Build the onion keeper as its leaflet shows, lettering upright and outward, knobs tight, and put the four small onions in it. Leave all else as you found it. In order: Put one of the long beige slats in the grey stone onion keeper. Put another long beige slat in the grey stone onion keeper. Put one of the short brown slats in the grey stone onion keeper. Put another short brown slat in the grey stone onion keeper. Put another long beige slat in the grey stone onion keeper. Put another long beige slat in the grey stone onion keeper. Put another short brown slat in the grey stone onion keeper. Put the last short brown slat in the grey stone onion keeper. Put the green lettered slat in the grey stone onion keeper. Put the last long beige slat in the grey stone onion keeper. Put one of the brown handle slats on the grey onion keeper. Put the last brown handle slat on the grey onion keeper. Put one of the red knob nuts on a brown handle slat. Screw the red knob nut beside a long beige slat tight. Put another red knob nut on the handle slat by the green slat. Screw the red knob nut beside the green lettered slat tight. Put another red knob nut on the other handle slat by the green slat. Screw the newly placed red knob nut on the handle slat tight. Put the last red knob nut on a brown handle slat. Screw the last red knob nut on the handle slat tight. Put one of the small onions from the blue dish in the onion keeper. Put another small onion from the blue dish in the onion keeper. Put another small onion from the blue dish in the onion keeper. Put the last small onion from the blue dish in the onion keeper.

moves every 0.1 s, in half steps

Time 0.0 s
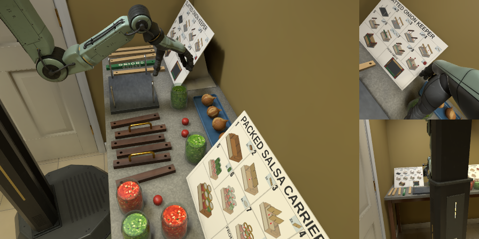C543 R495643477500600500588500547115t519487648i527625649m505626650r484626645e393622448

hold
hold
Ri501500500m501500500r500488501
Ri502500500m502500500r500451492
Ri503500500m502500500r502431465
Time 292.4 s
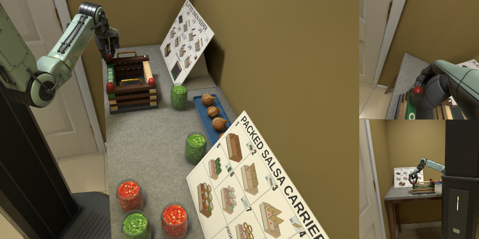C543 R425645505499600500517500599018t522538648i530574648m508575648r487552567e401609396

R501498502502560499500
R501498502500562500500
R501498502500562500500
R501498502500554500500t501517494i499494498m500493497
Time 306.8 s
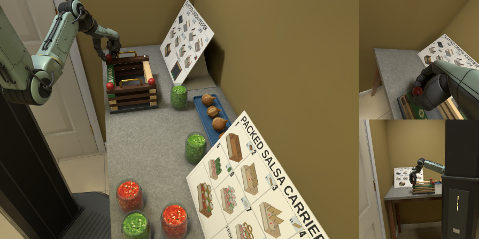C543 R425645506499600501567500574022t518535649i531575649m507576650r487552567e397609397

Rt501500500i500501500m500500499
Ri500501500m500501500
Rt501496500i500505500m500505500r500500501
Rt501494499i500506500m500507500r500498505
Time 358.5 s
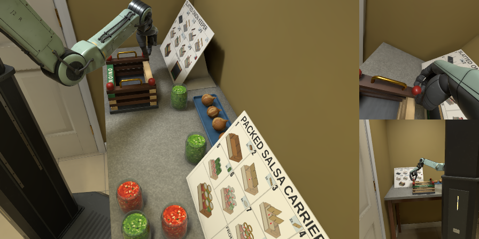C543 R465646514499600501518500598012t512541647i531576650m507569648r486552568e418602413

R496498501500562500500t516528489i497482493m500493496
R493498500500562500500i497481493m500495498
R491496501499560498500t516524491i497483494m500498499
R492496503499544498500t509510498i497493498m500499500
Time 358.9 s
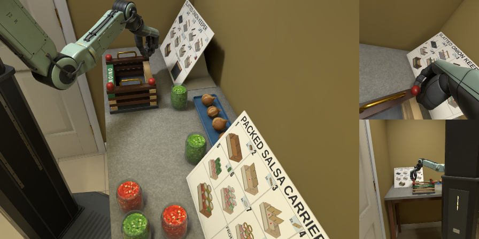C543 R466646513499600501556500583007t510544646i532575650m507565646r486552568e412604411

R491496504500522500500t501498501i499500500m500501500
Rt502497501i500501500m500502500
Rt503497501i500501500m500502500
Ri500501500m500502500
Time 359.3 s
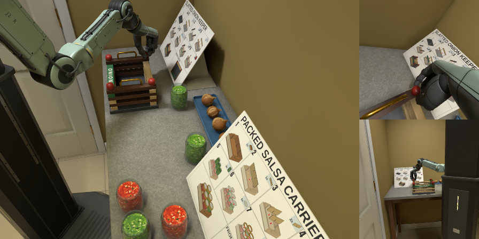C543 R465645513499600502564499577014t509540647i532577650m507568646r486552568e411604411

Rt502498500i500502500m500502500
Rt504493500i500505500m500507501r500499502
Rt508490501i499506500m501512502r500498506
Rt510491502i499503500m502514503r500499506
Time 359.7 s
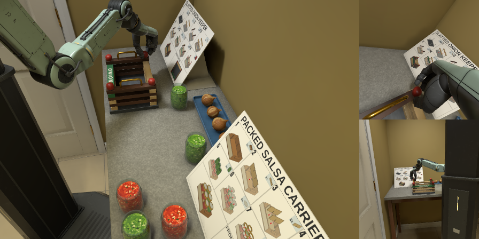C543 R464645514499600501564499577030t516531648i531583650m507578648r486550572e411604411

R500500500t506496501m501508502r500499507
R502488499t502500501m500502501r500499506
R504474495t500499500i500501499m500500501r500498505
R515466476500498500500t500496500i500504500m500504500
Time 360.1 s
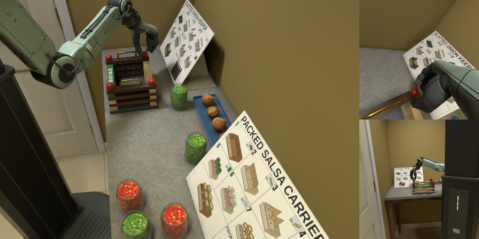C543 R465641513500600501563499578036t519528649i531583650m508584650r486549579e412604412

R527466453498496501500t500492500i500508500m500507500
R544476432498492501500t500490500i500510500m500510500
R557490419499490498500t500491500i500510500m500509500
R565500416499490498500t500494500i500506500m500506500
